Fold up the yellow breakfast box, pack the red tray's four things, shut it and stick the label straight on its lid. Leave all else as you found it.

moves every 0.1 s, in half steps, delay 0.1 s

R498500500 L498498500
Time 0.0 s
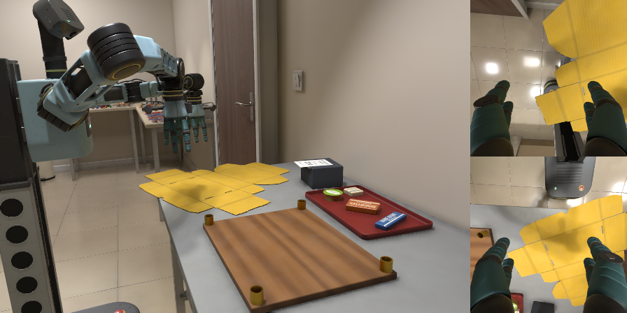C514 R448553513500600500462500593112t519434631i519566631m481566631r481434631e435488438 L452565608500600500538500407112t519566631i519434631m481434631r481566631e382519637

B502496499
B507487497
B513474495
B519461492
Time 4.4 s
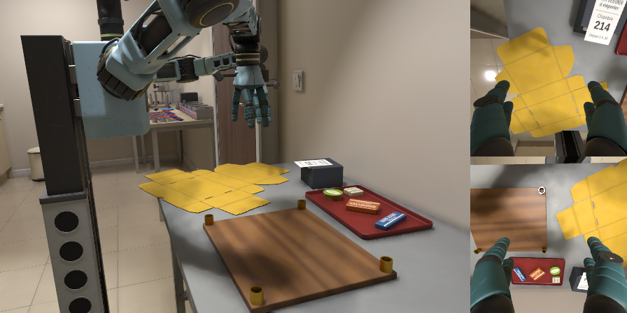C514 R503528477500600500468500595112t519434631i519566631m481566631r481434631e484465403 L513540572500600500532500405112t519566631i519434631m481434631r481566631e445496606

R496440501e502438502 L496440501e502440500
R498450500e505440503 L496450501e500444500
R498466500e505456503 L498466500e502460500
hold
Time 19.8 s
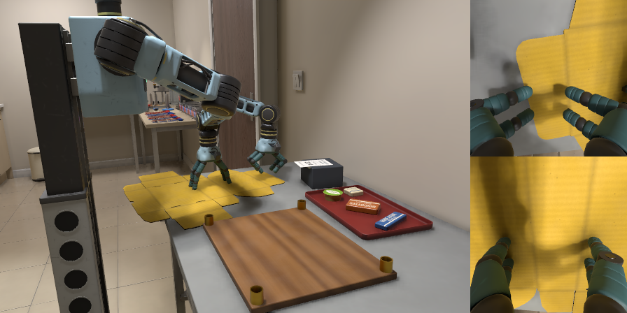C514 R469596551500600500411500455112t519435631i519567631m481567631r481434631e485515481 L519594567492600497406491468040t519528612i519472613m481472613r481528613e454514586

R497516484500512500500 L502504502
R493516477500518500500i500499501 L502504500
R490516469500522500500t500498500 L500504498
R485516466500522500500t501500501m500499501
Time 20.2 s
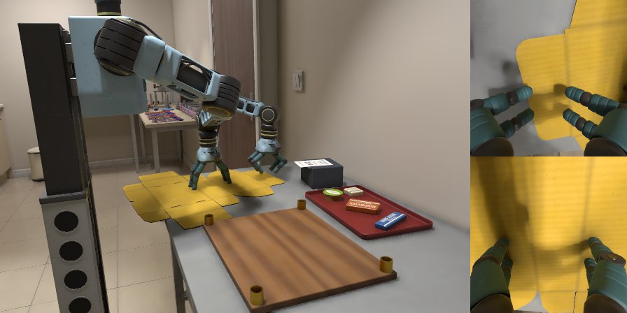C514 R469596550499600501409500459112t518433630i519565631m481566631r481432630e486516479 L520595567492600497406491468040t519528612i519472613m481472613r481528613e454514585

R485516466500522498500r500502501 L497502496
R488516472500518498500
Rt501504501r500504502
Rt502504502i500501500
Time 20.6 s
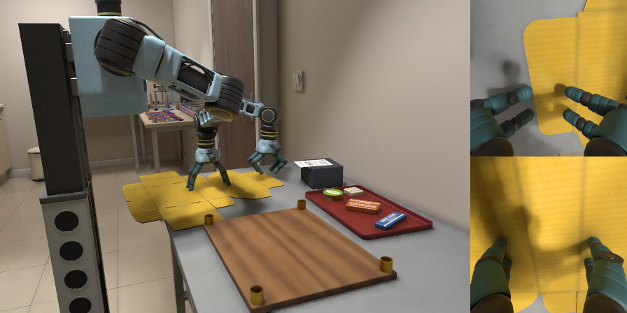C514 R467596547499600500405499469112t518430630i519566631m481567631r481432630e488516477 L520595567492600497406491468040t519528612i519472613m481472613r481528613e454514585

R496516491t502505502
Rm500498500r500505502
Rt501506502
Rt501506502 L498500500
R498516492t501506502r500506502 L498510511502496500500
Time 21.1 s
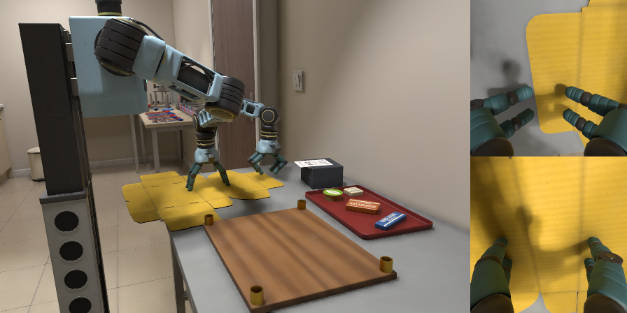C514 R467596546499600500405500469112t519432630i519566631m481567631r481432630e488516477 L520595567492600497406491468040t519528612i519472613m481472613r481528613e454514585

R499516496t501506503i500501500 L496520521502492500500
R502516498t501507503m500498501r500506503e497500505 L494530530500488500500
R502514498r500506503 L495532534500488500500
L493526526500490500500
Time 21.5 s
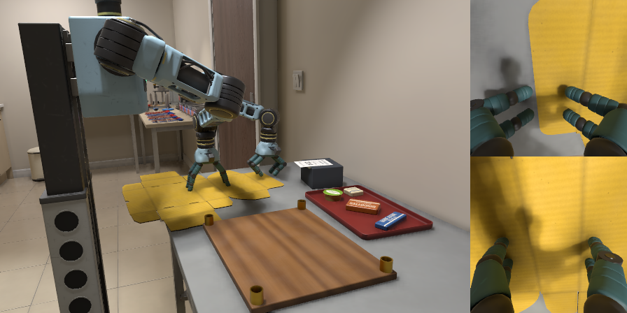C514 R467596547500600500405500469112t519434631i519567631m481568630r481434631e488516477 L519599571492600497407491463040t519528612i519472613m481472613r481528613e454516584

R500516498m500496502 L493516514
Ri500499500 L486508501
Rt500505501i500498500m500495502 L476506495
Ri500498501m500494503r500505501 L469506490i500499501m500499501
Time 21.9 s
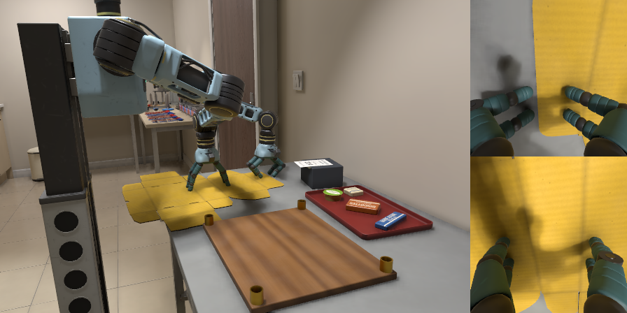C514 R467596547501600501405501469112t519434631i519568630m481568630r481434632e488515478 L518600572493600497408492461039t519528612i519473612m481472612r481528613e452516586

Ri500497501 L467506486
Rm500493503 L471504489
Ri500496502m500492503r500504501 Li500499501m500499501
R497514496t499504501 L482506493
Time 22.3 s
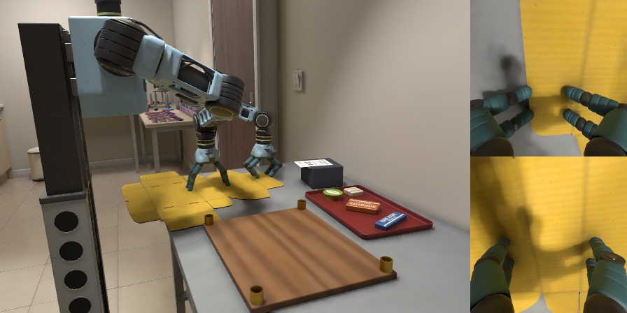C514 R467596547500600501405501470112t519435631i519569630m481569630r481435631e488515478 L516599571494600497408493461041t519528612i519471613m481471613r481528613e450516590

Ri500495502m500491503r500503501 L485504495
Ri500494502m500490503 L487502495
Rt500503501 L487500497m500502499
Rt500503502i500493503m500490504 L487496497i500503498m500503498
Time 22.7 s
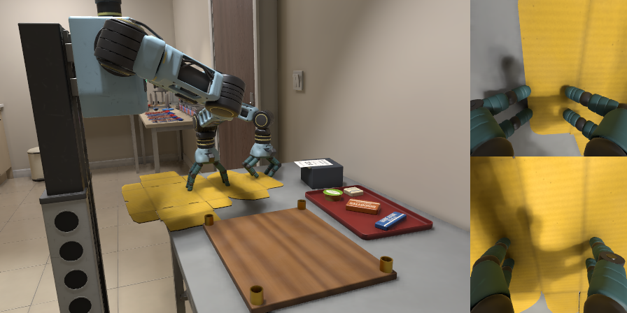C514 R467596547500600501405500470112t519435631i519568630m481568630r481435631e488515478 L515599571493600497408493461043t519528612i519469615m481469615r481528613e449516590

Rt500503502m500490504r500502502 L487492495i500504497m500504497
Rt500502502i500493503m500490504 L489486494
Ri500492503m500490503r500501501 L488478492i500505496m500505496
Rm500490503 L486474493i500505495
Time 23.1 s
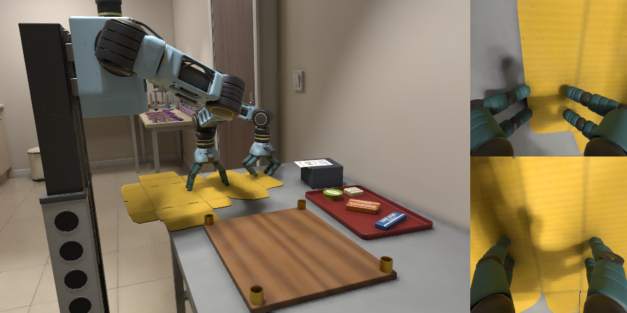C514 R467596547500600501405501470112t519435632i519568630m481567631r481435632e488515478 L514597571493600497409492460043t519528612i519469615m481469615r481528613e449516592

Ri500492503m500490503r500501500 L482470491i500506495m500506495
Rm500490503 L477466488i500506494
Rt499501500i500491503 L473464487i500507494m500506494e489482527
Rr500499500 L468466484m500506494
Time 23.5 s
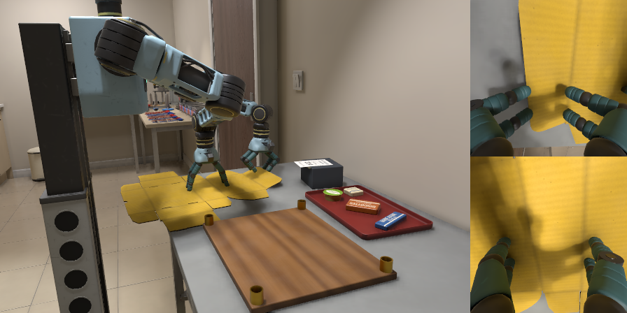C514 R466596547500600501405501470112t519436632i519567631m481566631r481436632e488515478 L513592571493600497409492460042t519528612i519470614m481470613r481528613e447514595

R504516497i500491503 L464468483i500506494
Ri500491503m500491503r500499499 L462474481m500505495
Rt500500499r500498499 L459480480
L457486480i500503497m500503498
